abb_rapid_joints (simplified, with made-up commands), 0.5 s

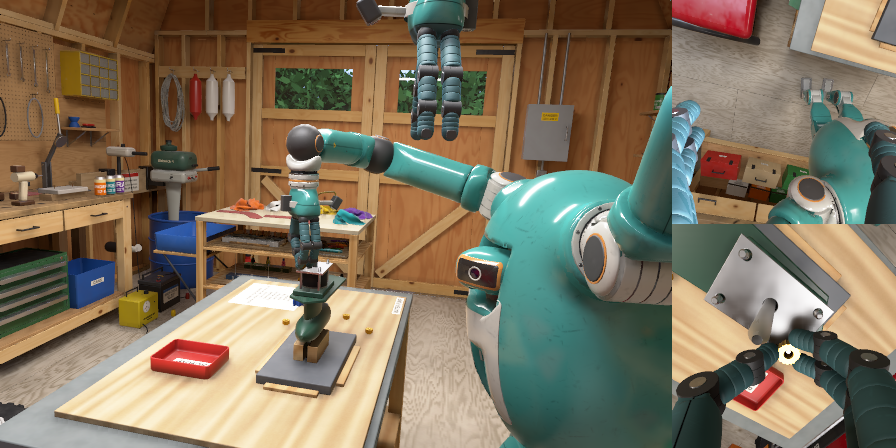R joints 107 50 -75 92 -75 93 125, 477 -96 241, -1 1 -100, -50 87 1, 8, tips 0 -12 145, 12 12 146, -12 14 147. L joints 11 144 30 88 -34 109 -64, 306 317 504, 0 0 -100, 0 -100 0, 126, tips 0 75 145, 12 -74 147, -12 -74 147. Torso joints 475. Base. Camera 384 862 485, 3 -98 -17, -100 -4 5
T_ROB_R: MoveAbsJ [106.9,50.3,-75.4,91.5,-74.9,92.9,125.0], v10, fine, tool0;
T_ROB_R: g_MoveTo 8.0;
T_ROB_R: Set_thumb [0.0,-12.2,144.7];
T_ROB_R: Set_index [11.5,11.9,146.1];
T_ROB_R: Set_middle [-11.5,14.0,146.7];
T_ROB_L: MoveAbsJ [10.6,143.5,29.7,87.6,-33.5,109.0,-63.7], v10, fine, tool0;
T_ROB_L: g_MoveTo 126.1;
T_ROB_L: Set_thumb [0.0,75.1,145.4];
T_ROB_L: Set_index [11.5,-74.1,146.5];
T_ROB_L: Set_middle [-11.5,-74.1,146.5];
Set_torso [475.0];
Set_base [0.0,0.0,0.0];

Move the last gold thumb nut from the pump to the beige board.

T_ROB_R: MoveAbsJ [105.1,49.4,-71.7,91.0,-76.7,95.4,65.3], v30, fine, tool0;
T_ROB_R: g_MoveTo 0.0;
T_ROB_R: Set_thumb [0.0,-3.7,141.2];
T_ROB_R: Set_index [11.5,5.3,143.6];
T_ROB_R: Set_middle [-11.5,5.5,143.7];
T_ROB_L: MoveAbsJ [11.0,143.5,29.7,87.6,-33.5,109.2,-63.5], v10, fine, tool0;
Set_base [0.0,-0.2,0.0];
